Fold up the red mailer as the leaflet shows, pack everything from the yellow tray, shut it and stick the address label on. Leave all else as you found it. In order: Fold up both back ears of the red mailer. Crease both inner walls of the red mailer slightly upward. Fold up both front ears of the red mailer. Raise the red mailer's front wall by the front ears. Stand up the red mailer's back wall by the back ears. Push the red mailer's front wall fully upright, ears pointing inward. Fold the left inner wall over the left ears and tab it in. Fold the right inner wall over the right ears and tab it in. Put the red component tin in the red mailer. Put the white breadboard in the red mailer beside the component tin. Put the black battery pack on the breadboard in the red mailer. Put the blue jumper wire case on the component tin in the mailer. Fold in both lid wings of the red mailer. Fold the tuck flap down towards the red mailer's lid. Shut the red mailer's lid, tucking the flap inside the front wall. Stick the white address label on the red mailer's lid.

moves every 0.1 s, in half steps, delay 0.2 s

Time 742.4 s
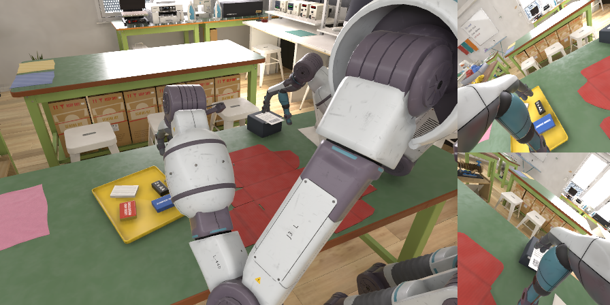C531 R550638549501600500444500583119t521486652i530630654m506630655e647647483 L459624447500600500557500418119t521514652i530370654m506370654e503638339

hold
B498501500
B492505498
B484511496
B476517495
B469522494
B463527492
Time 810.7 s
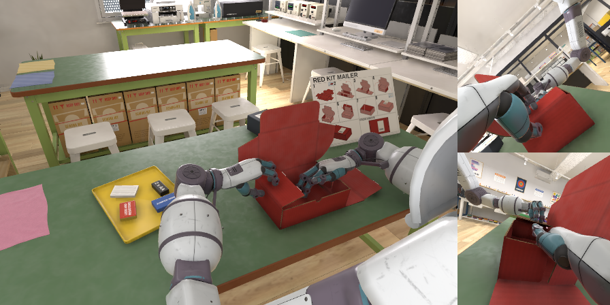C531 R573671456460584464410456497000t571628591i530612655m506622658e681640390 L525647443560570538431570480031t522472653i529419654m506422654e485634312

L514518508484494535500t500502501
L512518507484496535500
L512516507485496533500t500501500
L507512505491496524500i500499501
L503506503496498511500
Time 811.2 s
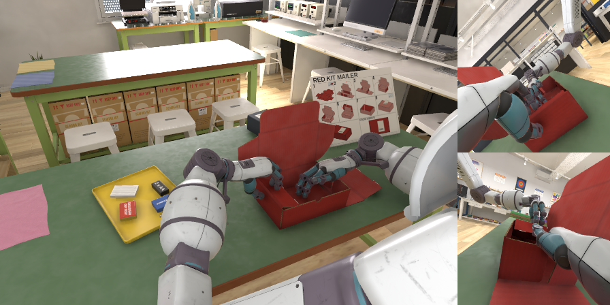C531 R573671456460584464410456497000t571628591i530612655m506622658e681640390 L527651444537588530417546469033t521474653i530419654m505423654e477627314

hold
hold
L499516504491498505500
L496528505485498511500t500498500m500499500
L498530506483498515500t500496500i500498499m500496500
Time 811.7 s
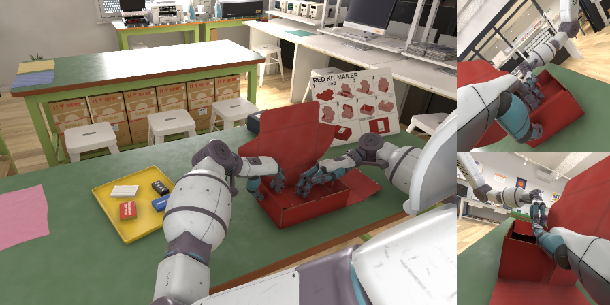C531 R573671456460584464410456497000t571628591i530612655m506622658e681640390 L527653445527593526413535466034t521474653i530418655m505422654e475624316

L502526505485498516500t500494500i500498500m500494500
L502524505486498514500m500495500
L504522506488498515500t500496500i500499500m501497500
L505524504488500515500i500502500m500502500
L504520506489500513500t501495499i499505499m500505499
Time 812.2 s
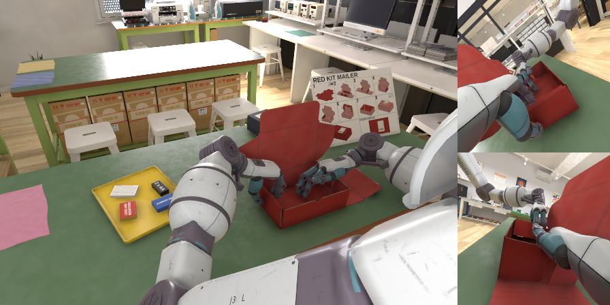C531 R573671456460584464410456497000t571628591i530612655m506622658e681640390 L527659445515598514410520461034t521471653i530416655m505416654e474621322

L503514503493500508500t501493499
hold
Lt500496499i500501500m500501500
L503502503500500500500t500498500i500499500m500500501
L503502503t500499500
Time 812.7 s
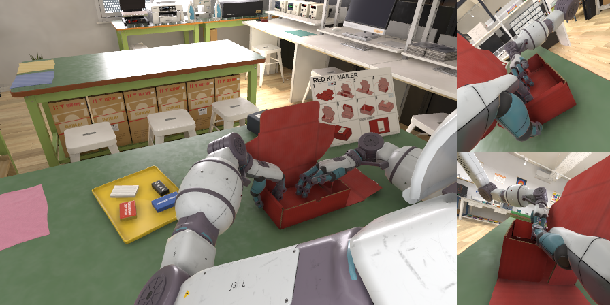C531 R573671456460584464410456497000t571628591i530612655m506622658e681640390 L527663445507600507409509459029t521469653i529419654m506419654e474620326

L501502503t500497500
L496504500501500496500t501487498i500506499m500504499
L492502499503500493500t502476494i500513496m500507497
L491502496504500489500t503470490i500518494m501510496
L491500496504500489500m501507497
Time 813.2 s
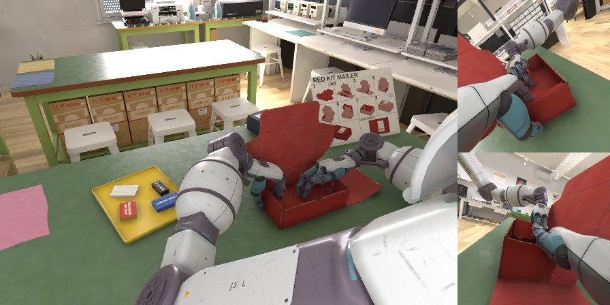C531 R573671456460584464410456497000t571628591i530612655m506622658e681640390 L527663445507600507409509459029t521468653i529419654m506419654e474620326

L493498497504500489500t503475491i500514496m500507498
L492498499504502489500t503478493m500507498
L490498498504502489500i500514495m500508498
L488498497506500490500t502479493i499516494m501509497
Lt502482494
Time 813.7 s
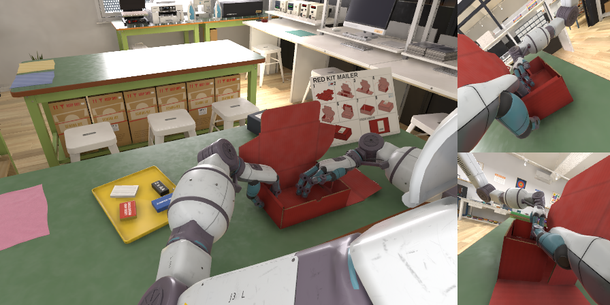C531 R573671456460584464410456497000t571628591i530612655m506622657e681640390 L524663444516598510410518460009t522456650i530427653m506426652e474621322

L494498498501500496500t502486496i499515495m500509497
Lt501490497i500511496m500508497
Lt501492498i500508498m500506498
Li500510496
Lt502482494i500516494m500510496
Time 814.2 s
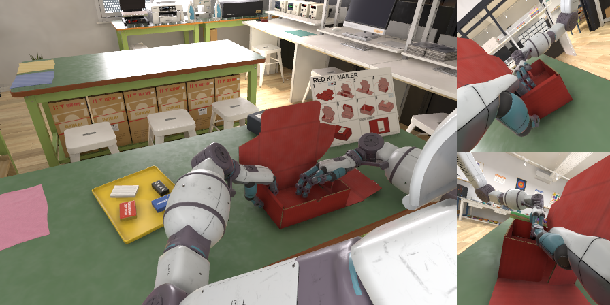C531 R573671456460584464410456497000t571628591i530612655m506623657e681640390 L523663444520597513411524461006t522453651i529428653m506427654e474622320

Lt503481493i500517493m501510495
Lt503479492i500519493m501512495
hold
hold
Li499518492
hold
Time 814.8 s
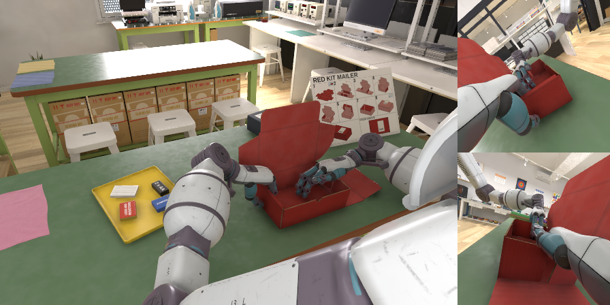C531 R573671456460584464410456497000t571628591i530612655m506623657e681640390 L523663444520597513411524461003t522453651i530429654m506428654e474622320

L499502502497500507500e491488507
L501504503494500515500
L503506503491498518500
L504510501491498518500
L502510501495500513500
L500508500498500506500
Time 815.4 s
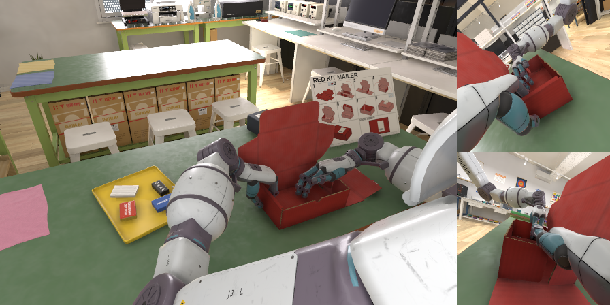C531 R573671456460584464410456497000t571628591i530612655m506623658e681640390 L523664444511599508410513459003t522453651i529430653m506429653e473620323

hold
hold
R501486498499504502500 Lt502481493i500514495m500509496
R503462497504506501500 Lt501487496i500510497m500507497
R504442500514506503500m500499500 Lt501491497i500507497m500506497
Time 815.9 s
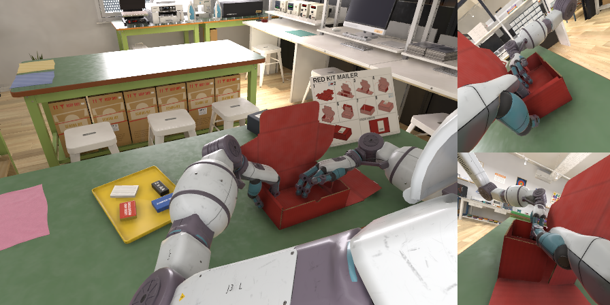C531 R573671456460584464410456497000t571628591i530612655m506622658e681640390 L523664444507600507409509459003t522454651i529430653m506429653e472619324

R504436501524504505500 L498510499t501493498i500506498m500505498
R504436501529502507500 Lt501495499i500504499
R503436499530500505500 Lt500496499m500504498
R497432490526500504500e517498489 Lt500497499
R488428480520500504500 Lt500498499
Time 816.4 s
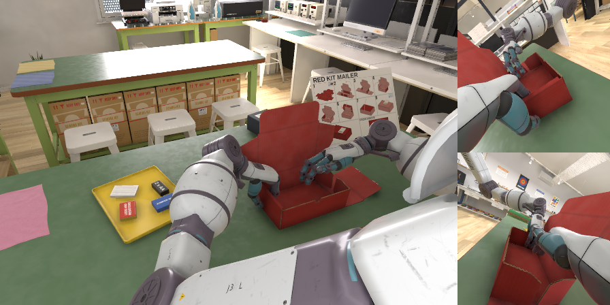C531 R574656456456588481412454492000t572627592i530612655m505621658e688639388 L524664444507600507409509459005t522455652i530430654m506429653e472619324

R480426469511500504500 Lt500498500i500503499m500503499
R476428463
R484454474
R493484491 Li499502499
Lt501496499i499503499m501504499
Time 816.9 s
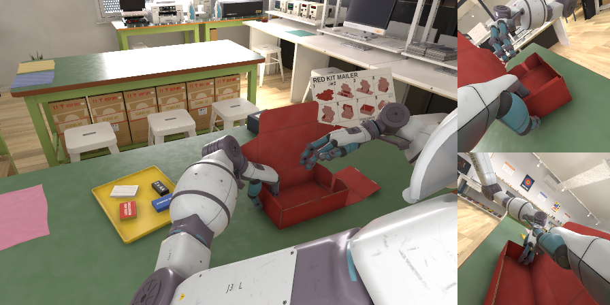C531 R570637450454588493413453486000t572627592i530612655m505621658e691638387 L523664444507600507409509459006t521456652i530430654m506430653e472619324

hold
Ri500499500
Rt501499501i500497498m500498499 Lm500503499
Rt504496503i501493491m500497496
Rt507494505i502490483m501489488
Rt507494505i502491482m501490486
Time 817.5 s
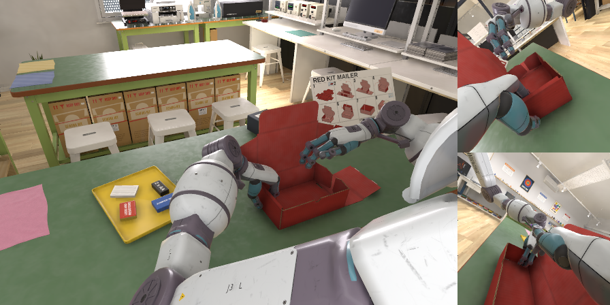C531 R570637449454588492413453486000t572627592i530609653m505619657e691638387 L523664444506600507409509459006t522456652i529430653m506430653e472619324

Rt508494504i502497486m501492486
Rt505495503i501502493
Ri501502496m500498496
Rt502499500
R496500499501498498500i500494497m500492496
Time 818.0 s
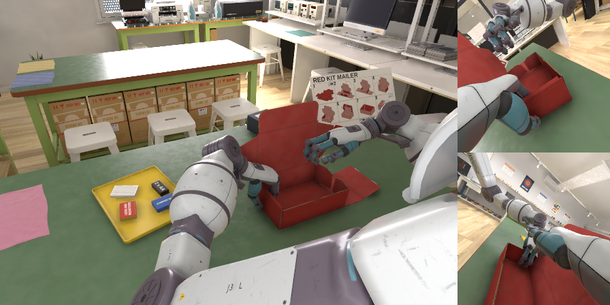C531 R570637449454588492413453486000t582618599i533600631m507606639e691638387 L523664444506600507409509459006t522456653i529430653m506430653e472619324

R477498482506492500500i499484491m500481490
R454496465509484504500i499477484m500474482
R440494455511480504500i499477478m500475476
R440492457513480505500i500481475m501479473
R442494456513480505500i500490488m501489487
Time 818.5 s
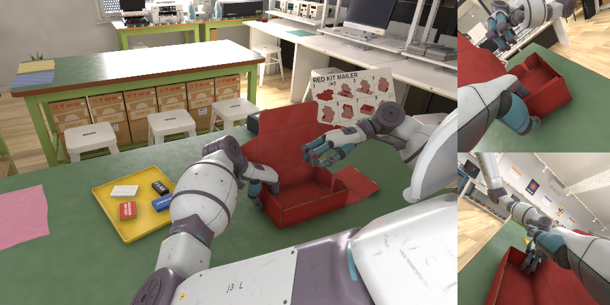C531 R564636444453588493415453477000t584618599i532580616m506582623e688639388 L523664444506600507409509459006t522456653i529431653m506430653e472619324

R444498457511480504500t499500500i500499499m500499499e457512505
R448504462509484506500t497501499i500500499m500499499
R452510468507488505500t496502499i500499498
R458520475504492501500t494503499i500499497
R464528482t494503499i500499497m500498496
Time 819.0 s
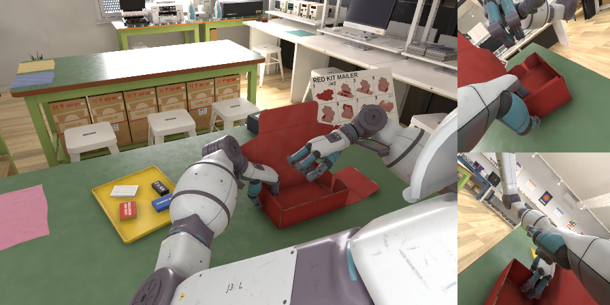C531 R549636433450586494422452459000t582618598i532567600m507568605e678641390 L523664444506600507409509459006t522456652i529431653m506430653e472619324

R467532485t494503499i500499497
R469534486t495502499i500499497m500499496
R469534486i500499497m500499497
R469536486t498501499m500499497
R469536486t498500500i500499498m500499497
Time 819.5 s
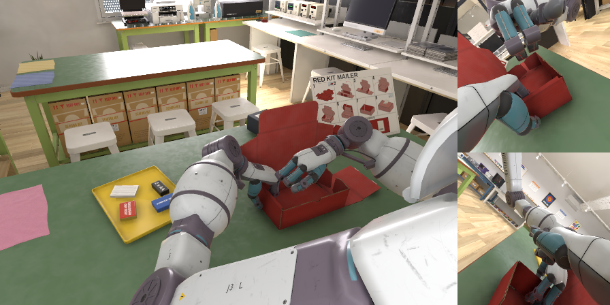C531 R540643429450587494423453456000t573622597i532565595m507565599e671644388 L523664444506600507409509459006t522456652i529431653m506430653e472619324

R472532489i500499498
R483520493t499500500m500499498
Ri500500498m500500498
Rt510496502i500498498m500498498
R500500500
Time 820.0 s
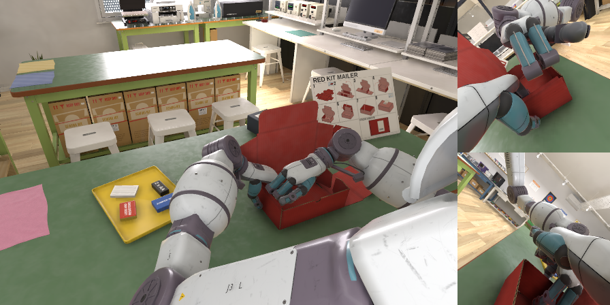C531 R533651426450586494424453456000t571623596i532564592m507564595e667646385 L523664444506600507409509459006t522456652i529431653m506430653e472619324

Rt509496502
Rt505498501
hold
R498498499
hold
hold
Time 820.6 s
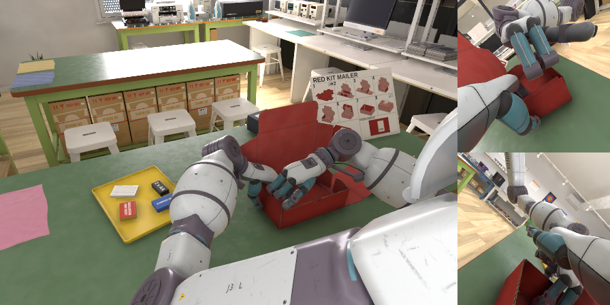C531 R534650426450586494424453456000t583618599i532562590m507562593e667646385 L523664444506600507409509459006t522456652i529431653m506430653e472619324

hold
R497518501500502500500
R496534500
R496540500500502500500
R497534503
